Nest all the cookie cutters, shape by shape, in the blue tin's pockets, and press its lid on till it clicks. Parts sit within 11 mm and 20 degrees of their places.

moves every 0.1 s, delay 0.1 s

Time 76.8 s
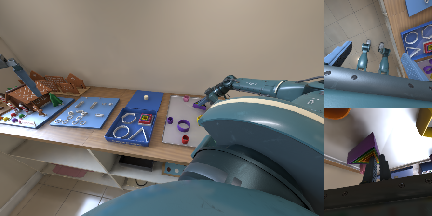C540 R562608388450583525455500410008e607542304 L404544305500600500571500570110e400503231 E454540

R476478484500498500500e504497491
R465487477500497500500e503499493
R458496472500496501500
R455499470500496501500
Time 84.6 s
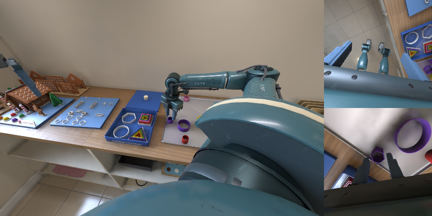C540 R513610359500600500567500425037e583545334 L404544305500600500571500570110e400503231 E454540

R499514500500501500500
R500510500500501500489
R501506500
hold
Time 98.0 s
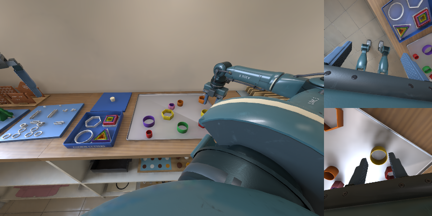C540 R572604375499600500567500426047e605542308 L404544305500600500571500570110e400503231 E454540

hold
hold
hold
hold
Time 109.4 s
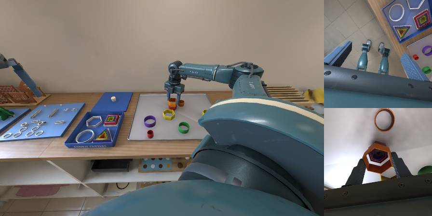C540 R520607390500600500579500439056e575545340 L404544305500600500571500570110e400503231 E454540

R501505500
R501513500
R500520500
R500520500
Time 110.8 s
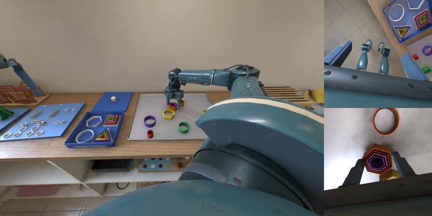C540 R520617390500600500579500439065e574547340 L404544305500600500571500570110e400503231 E454540

R500487500
R497483492500501500500
R492484478500503500500
R488489468500505500509
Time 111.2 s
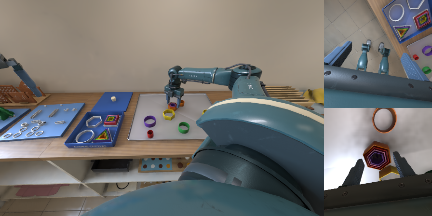C540 R519611388500600500579500438065e576545339 L404544305500600500571500570110e400503231 E454540

R486497464500506500500
R488502467500505500500
R491503476499504500500
R495503486
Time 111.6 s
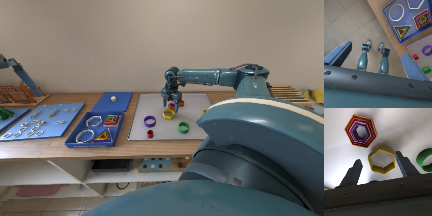C540 R513610373500600501574500432074e578545338 L404544305500600500571500570110e400503231 E454540

R497502494
R499501499500500500500
hold
hold
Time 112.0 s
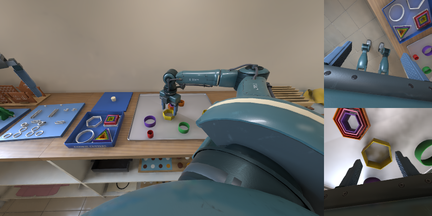C540 R512611371500600500573500431074e578545338 L404544305500600500571500570110e400503231 E454540

R500507501
R500513502500501500500
R500513501
R500510500500501500489
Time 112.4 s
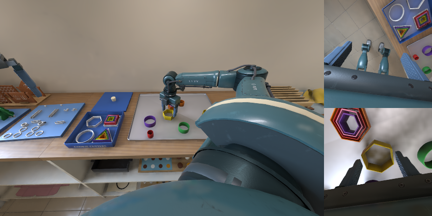C540 R512615372500600500572500431074e578546338 L404544305500600500571500570110e400503231 E454540

R500506500
R500503500
R500502500500499500496
hold
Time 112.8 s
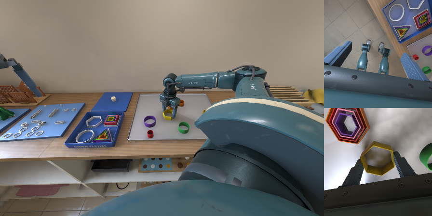C540 R512616372500600500572500431065e577546338 L404544305500600501571500570110e400503231 E454540

R500502500500500500500
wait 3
R500492500
R501482502
R504475511500498500500
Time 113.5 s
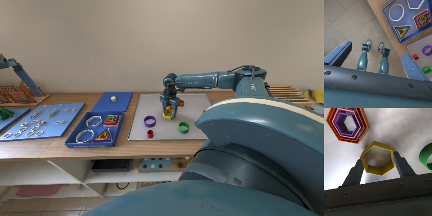C540 R512614372500600500572500431065e578546338 L404544305500600500571500570110e400503231 E454540

R508475521500496500500
R513486532500495500500
R515497538500494500500
R512503532500494500500
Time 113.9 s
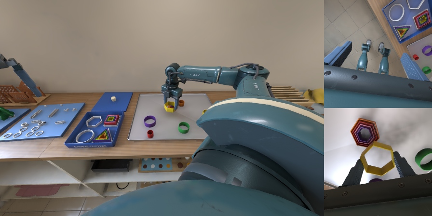C540 R517606382500600500576500435065e577545339 L404544305500600500571500570110e400503231 E454540

R508504522501496500500e494498504
R505502511
hold
R500501501
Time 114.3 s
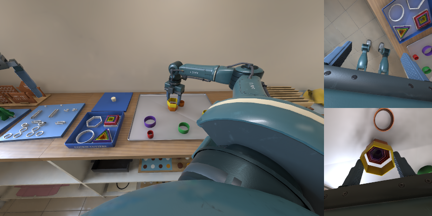C540 R520607390500600500579500439065e575545340 L404545305500600501571500570110e400503231 E454540

hold
R500500500
hold
R500502500
R500506501
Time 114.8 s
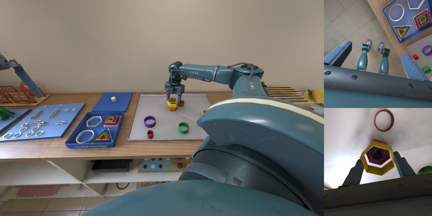C540 R520608391500600500579500439065e575545340 L404545305500600500571500570110e400503231 E454540

R500514501
R500520500
R500519499
R500515499
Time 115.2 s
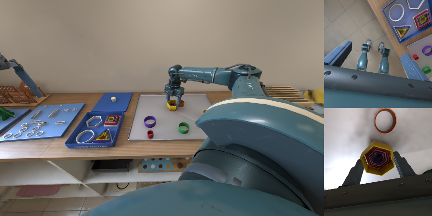C540 R520614391500600500579500439065e574547340 L404545305500600500571500570110e400503231 E454540

R500508500
hold
hold
hold
R500502500500500500510
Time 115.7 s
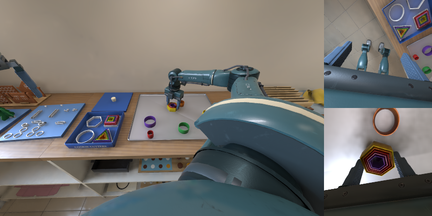C540 R520617391500600500579500439065e574547341 L404545305500600501571500570110e400503231 E454540

R500502500500500500509
hold
hold
R500494500500501500500
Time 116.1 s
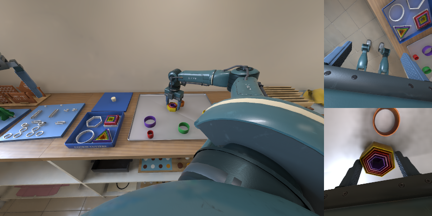C540 R520617391500600500579500439074e574547340 L404545305500600500571500570110e400503231 E454540

R501485499
R501483498500505500500
R502491496500513500500
R502498494500518500463
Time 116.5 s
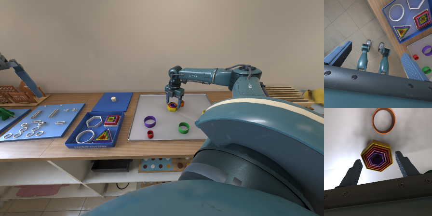C540 R520612390500600500575500434074e575546340 L404545305500600500571500570110e400503231 E454540

R502500493500519500500
R502500493500518500500
R503500493499518500500
R503500494499516500500
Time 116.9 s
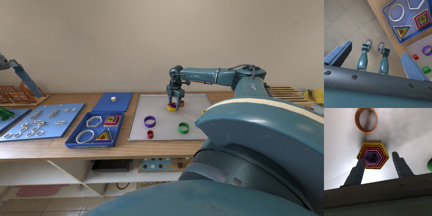C540 R521612387500600500553500415052e578546338 L404545305500600500571500570110e400503231 E454540

R502500495500513500500
R501500497500508500500
hold
hold
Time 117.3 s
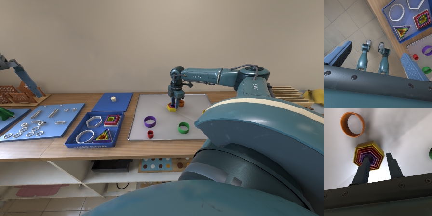C540 R522612385500600500539500408037e579546337 L404545305500600500571500570110e400503231 E454540

R500503500500501500500
R500505500500502500500
R500508500
R500510500
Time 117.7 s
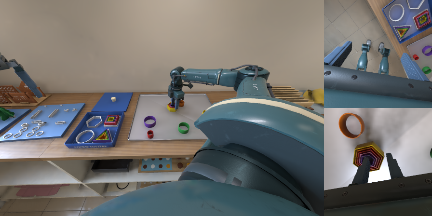C540 R522613385500600500537500407037e578546338 L404545305500600500571500570110e400503231 E454540

R500509500
R500506500
R500504500
hold
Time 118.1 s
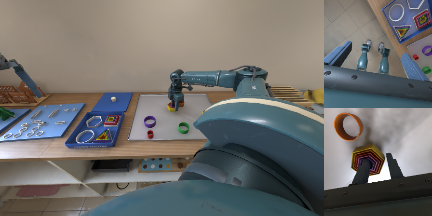C540 R522617385500600500537500407037e578547338 L404545305500600500571500570110e400503231 E454540

hold
hold
R499500500500500500480
hold
hold
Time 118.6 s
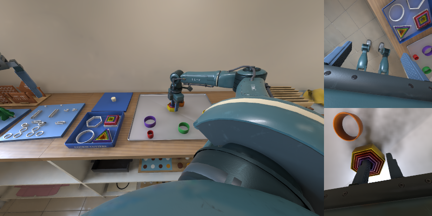C540 R522617385500600500537500407027e578547338 L404545305500600500571500570110e400503231 E454540

hold
hold
hold
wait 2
R500493500
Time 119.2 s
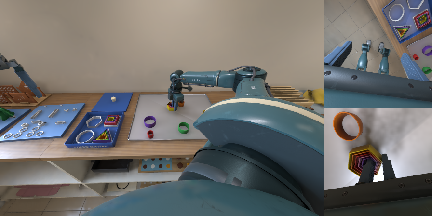C540 R522617385500600500537500407019e578547338 L404545305500600500571500570110e400503231 E454540

R500485500
R500478500
R500475500
R500478500
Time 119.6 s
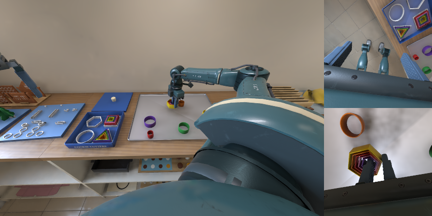C540 R522608385500600500537500407019e579545337 L404545305500600500571500570110e400503231 E454540

R500484501
R500492500
R500498500
hold
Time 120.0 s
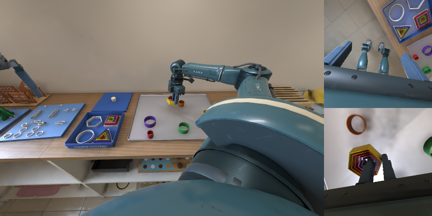C540 R522604385500600500537500407019e579545337 L404545305500600500571500570110e400503231 E454540

hold
R500500500 B500501501
B503504508
B507511521
B511520535
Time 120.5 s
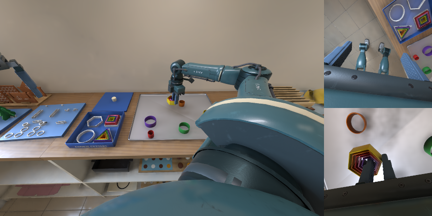C540 R522604385499600499537500407019e576545338 L404544305500600500571500570110e398503229 E454540

R498499499501500499500 B514527546
B515530553
B516531556
B515529553
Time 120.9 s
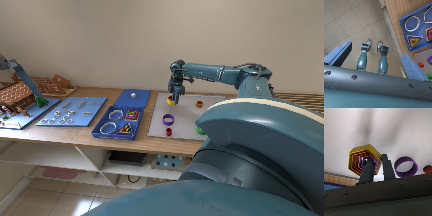C540 R522604385500600500537500407019e575545338 L404545305500600500571500570110e398503228 E454540

B513525546
B510519535
B506512521
hold
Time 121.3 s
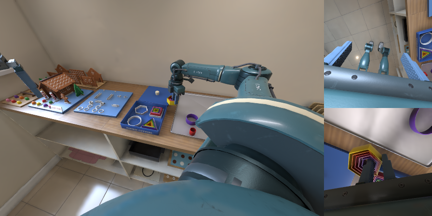C540 R522604385501600500537500407019e579545337 L404545305500600501571499570110e400503230 E454540

hold
B500500500
R498500500500499500500
R492499499500496500500
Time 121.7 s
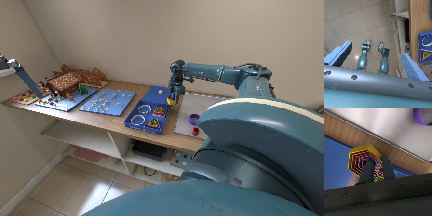C540 R522604385500600500537500407019e579545337 L404545305500600500571500570110e399503230 E454540

R487500500500492500500
R481500500500488500500
R474500500500485500500
R471500500500484500500
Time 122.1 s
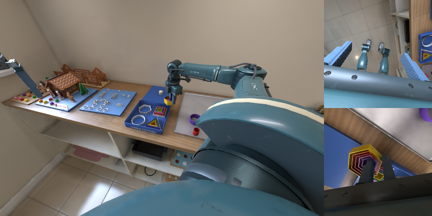C540 R515604385500600500550500413019e573546341 L404545305500600500571500570110e400503231 E454540

R472500500500483500500
R473500500500483500500
R472499500500483501500
R471499500500483501500
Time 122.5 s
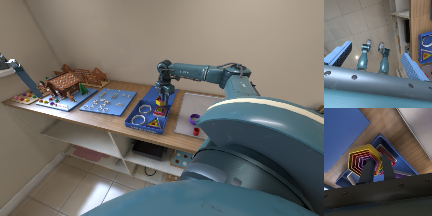C540 R503604385500600500571500429019e564547345 L404545305500600500571500570110e400503231 E454540

R472500500500483500500
R472500500500483500500
R472500500500483500500
R473500500500484500500
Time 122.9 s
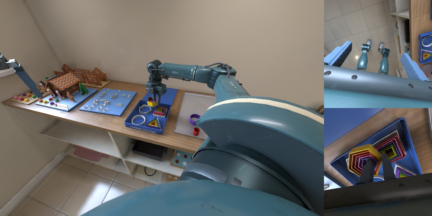C540 R489604386500600500588500453019e553548348 L404545305500600500571500570110e400503231 E454540

R476500500500485501500
R484504500500488501500
R492506500500492500500
R497505499
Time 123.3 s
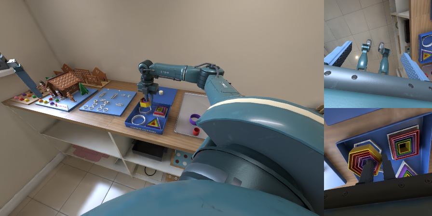C540 R481605386500600499595500469019e546549350 L404545305500600500571500570110e400503231 E454540

hold
hold
hold
R500502499
R500507498
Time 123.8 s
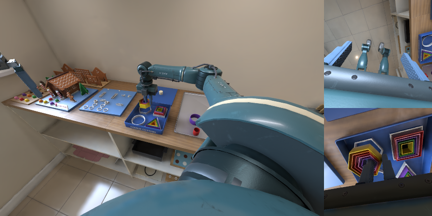C540 R481606386500600499596500470019e546549350 L404545305500600500571500570110e400503231 E454540

R500515498
R501521499
R500519500
R500513500
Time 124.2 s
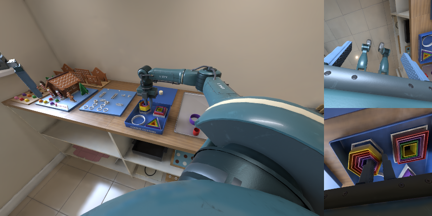C540 R481613385500600499595500470019e546552349 L404545305500600500571500570110e400503231 E454540

R500509500
R500508500
R500505500
hold
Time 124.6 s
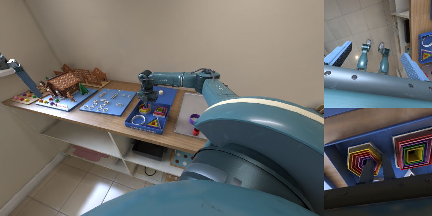C540 R481617385500600500595500470019e546553349 L404545305500600500571500570110e400503231 E454540

hold
R500502500500500500530
hold
hold
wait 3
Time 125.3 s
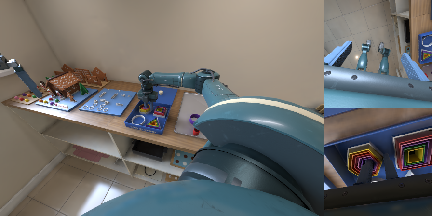C540 R481617385500600500595500470034e546553349 L404545305500600500571500570110e400503231 E454540

hold
hold
hold
hold
R500496500
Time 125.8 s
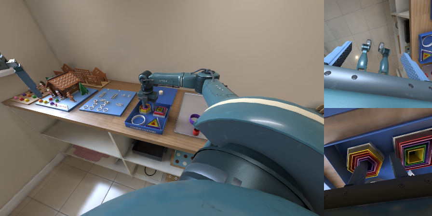C540 R481618385500600500595500470049e546553349 L404545305500600500571500570110e400503231 E454540

R500489500
R500482500
R500475500e502487501
R500474500
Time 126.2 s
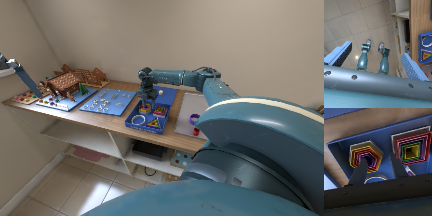C540 R481608385500600500595500470049e546550349 L404545305500600500571500570110e400503231 E454540

R500480500
R500488500
hold
hold
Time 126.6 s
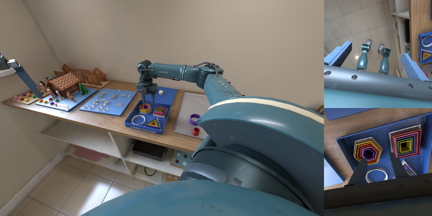C540 R481604385500600500595500470049e547548350 L404545305500600500571500570110e400503231 E454540

hold
B496499496
B484497486
B469495474
